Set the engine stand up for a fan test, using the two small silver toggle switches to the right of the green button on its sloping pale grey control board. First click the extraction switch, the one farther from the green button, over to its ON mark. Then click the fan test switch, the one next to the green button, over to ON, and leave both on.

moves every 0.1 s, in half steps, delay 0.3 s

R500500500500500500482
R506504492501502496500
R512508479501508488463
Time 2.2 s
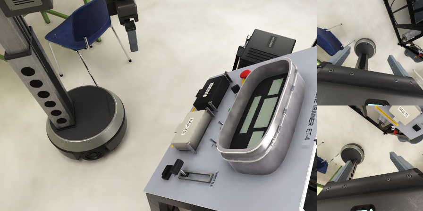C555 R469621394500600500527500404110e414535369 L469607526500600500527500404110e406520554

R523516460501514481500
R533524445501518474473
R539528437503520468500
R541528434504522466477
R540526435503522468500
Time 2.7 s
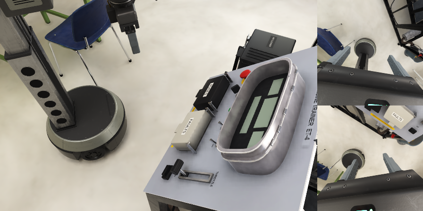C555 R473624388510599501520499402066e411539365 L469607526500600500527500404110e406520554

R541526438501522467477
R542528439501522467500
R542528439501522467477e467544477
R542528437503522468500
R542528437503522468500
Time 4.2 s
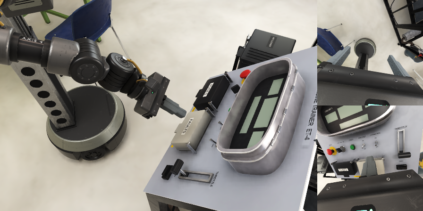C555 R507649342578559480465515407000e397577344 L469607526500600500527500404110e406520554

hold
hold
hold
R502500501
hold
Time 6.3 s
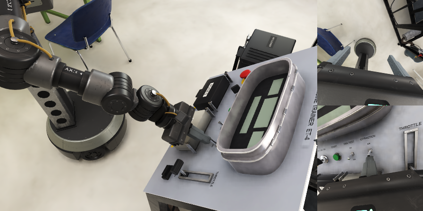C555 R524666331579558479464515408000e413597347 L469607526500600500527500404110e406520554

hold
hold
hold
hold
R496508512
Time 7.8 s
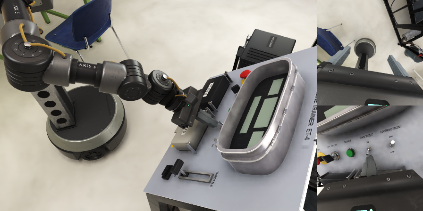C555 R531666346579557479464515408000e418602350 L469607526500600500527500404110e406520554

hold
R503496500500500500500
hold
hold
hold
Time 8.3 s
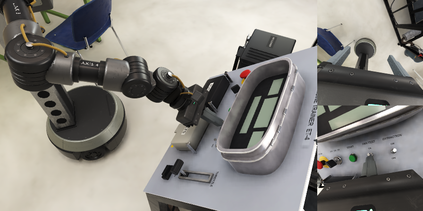C555 R534663344579558479464515408000e419603351 L469607526500600500527500404110e406520554

hold
R487494508500500497515
R467488519500500497540
R446476528500500500540
R433456533500500500540
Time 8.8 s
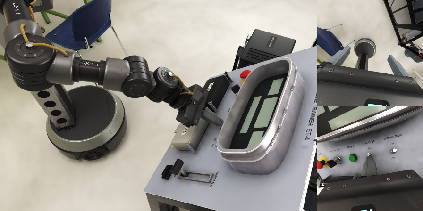C555 R534663344578558479464515408000e420603351 L469607526500600500527500404110e406520554

R426442536500500500540
R426434536500500500540
R430436534500500500540
R435444530500500500540
R450456523500500500532
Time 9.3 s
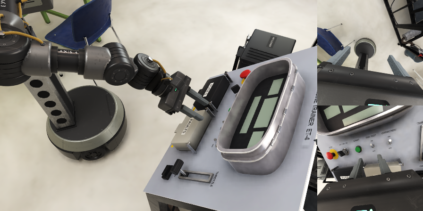C555 R520655352579557479464515408049e409591346 L469607526500600500527500404110e406520554

R465468515
R483482507
hold
R500500500
hold
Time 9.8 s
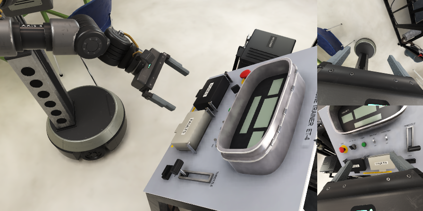C555 R504641359579557478464515408110e397577344 L469607526500600500527500404110e406520554

hold
hold
R497498500
hold
hold
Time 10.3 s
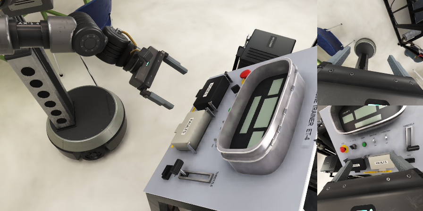C555 R504640359579557478464515408110e396577344 L469607526500600500527500404110e406520554

R500498500
hold
hold
hold
hold
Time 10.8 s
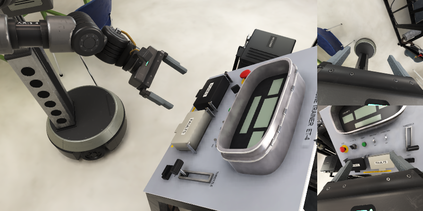C555 R503640359579557478464515408110e396576344 L469607526500600500527500404110e406520554

hold
hold
hold
hold
hold
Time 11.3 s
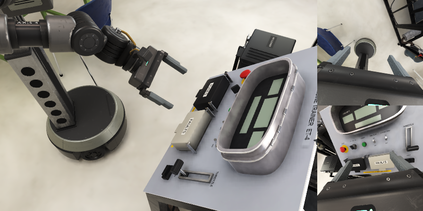C555 R503640359579557478464515408110e396576344 L469607526500600500527500404110e406520554

hold
hold
hold
hold
hold
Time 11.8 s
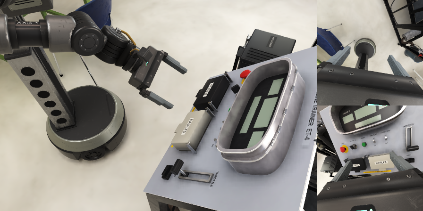C555 R503640359579557478464515408110e396576344 L469607526500600500527500404110e406520554

hold
hold
hold
hold
hold
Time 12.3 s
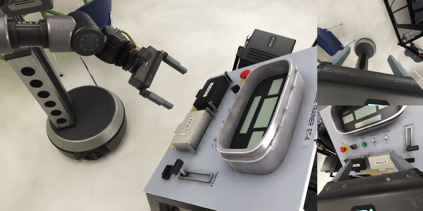C555 R503640359579557478464515408110e396576344 L469607526500600500527500404110e406520554

hold
hold
hold
hold
hold
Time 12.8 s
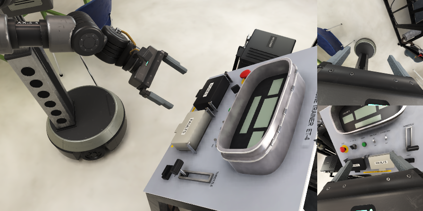C555 R503640359579557478464515408110e396576344 L469607526500600500527500404110e406520554

hold
hold
hold
hold
hold
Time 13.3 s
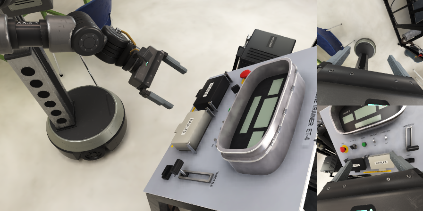C555 R503640359579557478464515408110e396576344 L469607526500600500527500404110e406520554

done
